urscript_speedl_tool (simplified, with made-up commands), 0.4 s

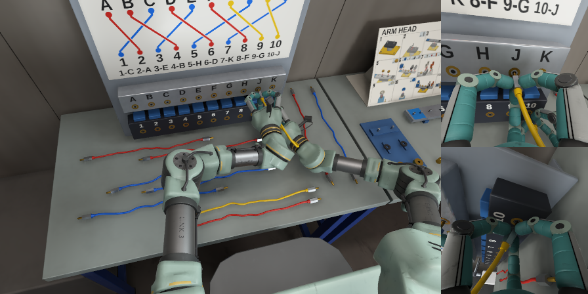R 197 775 682, -57 5 82, -15 98 -16, 11, tips 0 -15 130, 10 4 132, -13 6 131. L 149 655 662, -12 2 99, 81 -58 11, 9, tips 0 15 131, 10 -5 131, -11 -5 131. Base. Camera 1698, 3 82 57, 100 -3 0

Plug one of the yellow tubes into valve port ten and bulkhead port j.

right: speedl(in_tool([0.006, 0.014, 0.010, 0.00, 0.00, 0.00]), a=5)
right: rq_move(255)
right: set_thumb([0.000, 0.000, 0.000])
right: set_index([0.000, 0.000, 0.000])
right: set_middle([0.000, 0.000, 0.000])
left: speedl(in_tool([0.001, 0.000, 0.015, 0.00, 0.00, 0.00]), a=5)
left: rq_move(255)
left: set_thumb([0.000, 0.000, 0.000])
left: set_index([0.003, 0.000, 0.003])
left: set_middle([0.000, 0.000, 0.000])
set_base([0.000, 0.000, 0.000])
